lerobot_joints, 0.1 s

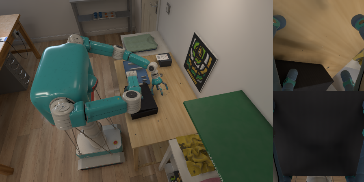R joints 85 9 -92 80 -97 71 37, 393 54 91, 4 1 -100, -61 -79 -3, 126, tips 0 -76 122, 77 0 121, 0 76 121, -76 0 122. L joints 60 22 -56 50 -97 52 30, 612 73 64, 24 -51 -82, 97 13 20, 109, tips 0 63 123, 62 0 123, 0 -59 124, -63 0 123. Torso joints 513. Base. Camera 296 -665 1058, 10 61 -78, 99 -16 0
{"right_j1.pos": 85.4, "right_j2.pos": 9.5, "right_j3.pos": -91.7, "right_j4.pos": 80.2, "right_j5.pos": -96.9, "right_j6.pos": 70.6, "right_j7.pos": 36.7, "right_grip.pos": 100, "right_thumb_x.pos": 0.0, "right_thumb_y.pos": -76.3, "right_thumb_z.pos": 121.6, "right_index_x.pos": 77.1, "right_index_y.pos": 0.0, "right_index_z.pos": 121.3, "right_middle_x.pos": 0.0, "right_middle_y.pos": 76.3, "right_middle_z.pos": 121.5, "right_ring_x.pos": -75.6, "right_ring_y.pos": 0.0, "right_ring_z.pos": 122.0, "left_j1.pos": 59.6, "left_j2.pos": 21.9, "left_j3.pos": -56.3, "left_j4.pos": 50.2, "left_j5.pos": -97.2, "left_j6.pos": 52.0, "left_j7.pos": 30.0, "left_grip.pos": 87, "left_thumb_x.pos": 0.0, "left_thumb_y.pos": 63.1, "left_thumb_z.pos": 123.4, "left_index_x.pos": 62.4, "left_index_y.pos": 0.0, "left_index_z.pos": 123.0, "left_middle_x.pos": 0.0, "left_middle_y.pos": -59.5, "left_middle_z.pos": 124.3, "left_ring_x.pos": -63.0, "left_ring_y.pos": 0.0, "left_ring_z.pos": 123.2, "t1.pos": 512.6, "forward.pos": 0.0, "left.pos": 0.0, "turn_left.pos": 0.0}

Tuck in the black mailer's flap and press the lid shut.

{"right_j1.pos": 84.3, "right_j2.pos": 8.0, "right_j3.pos": -91.1, "right_j4.pos": 75.5, "right_j5.pos": -93.5, "right_j6.pos": 72.1, "right_j7.pos": 32.0, "right_grip.pos": 98, "right_thumb_x.pos": 0.0, "right_thumb_y.pos": -68.3, "right_thumb_z.pos": 124.6, "right_index_x.pos": 63.1, "right_index_y.pos": 0.0, "right_index_z.pos": 126.3, "right_middle_x.pos": 0.0, "right_middle_y.pos": 69.0, "right_middle_z.pos": 124.6, "right_ring_x.pos": -71.7, "right_ring_y.pos": 0.0, "right_ring_z.pos": 123.5, "left_j1.pos": 59.5, "left_j2.pos": 21.7, "left_j3.pos": -56.3, "left_j4.pos": 50.2, "left_j5.pos": -97.2, "left_j6.pos": 52.0, "left_j7.pos": 30.2, "left_grip.pos": 90, "left_thumb_x.pos": 0.0, "left_thumb_y.pos": 63.2, "left_thumb_z.pos": 123.4, "left_index_x.pos": 62.4, "left_index_y.pos": 0.0, "left_index_z.pos": 123.6, "left_middle_x.pos": 0.0, "left_middle_y.pos": -64.5, "left_middle_z.pos": 122.3, "left_ring_x.pos": -63.8, "left_ring_y.pos": 0.0, "left_ring_z.pos": 123.5, "t1.pos": 512.3, "forward.pos": 0.0, "left.pos": 0.0, "turn_left.pos": 0.0}
